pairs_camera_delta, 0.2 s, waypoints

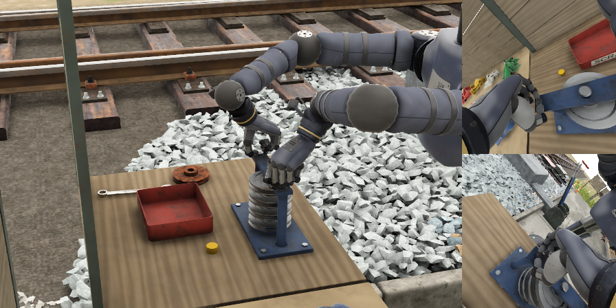R 79 6 1789, 1 91 42, 85 -23 48, 5, tips 17 31 106, 18 60 108, 6 44 74, -10 40 66, -21 39 59. L 123 83 1621, 1 91 42, 85 -23 48, 5, tips 18 -31 106, 18 -59 108, 7 -43 74, -10 -40 66, -21 -39 59. Base. Camera 929, -1 -91 -42

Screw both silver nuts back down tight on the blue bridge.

R: position x=-1 y=+0 z=+0 rotation rx=+0.1 ry=+21.7 rz=+10.2 grip=-5 thumb thumb_x=+1 thumb_y=+10 thumb_z=-5 index index_x=+2 index_y=-10 index_z=-5 middle middle_x=+0 middle_y=+0 middle_z=-2 ring ring_x=+0 ring_y=+0 ring_z=-3 little little_x=+1 little_y=+0 little_z=-3 | L: position x=-1 y=+0 z=+0 rotation rx=+0.1 ry=+21.7 rz=+10.2 grip=-5 thumb thumb_x=+1 thumb_y=-11 thumb_z=-5 index index_x=+2 index_y=+12 index_z=-6 middle middle_x=+0 middle_y=+0 middle_z=-3 ring ring_x=+0 ring_y=+0 ring_z=-3 little little_x=+1 little_y=+0 little_z=-3
